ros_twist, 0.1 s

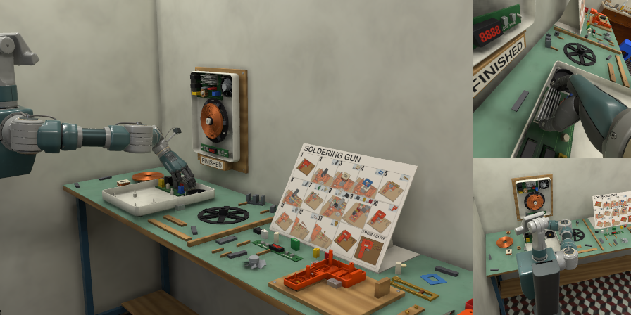R 676 -92 45, 37 6 -92, 0 -100 -7, 70, tips 16 4 125, 24 88 126, 6 88 125, -10 43 56, -22 42 51. Base. Camera -443 -1816 605, 61 76 -22, 78 -63 -1

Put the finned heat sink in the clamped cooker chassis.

twist: {linear: {x: -0.005, y: 0.003, z: -0.006}, angular: {x: -0.10, y: 0.03, z: 0.00}}
gripper: {position: 0.055}
thumb: {thumb_x: 0.000, thumb_y: 0.000, thumb_z: 0.000}
index: {index_x: 0.000, index_y: 0.000, index_z: 0.000}
middle: {middle_x: 0.000, middle_y: 0.000, middle_z: 0.000}
ring: {ring_x: 0.000, ring_y: 0.000, ring_z: 0.000}
little: {little_x: 0.000, little_y: 0.000, little_z: 0.000}
cmd_vel: {linear: {x: 0.000, y: 0.000}, angular: {z: 0.00}}
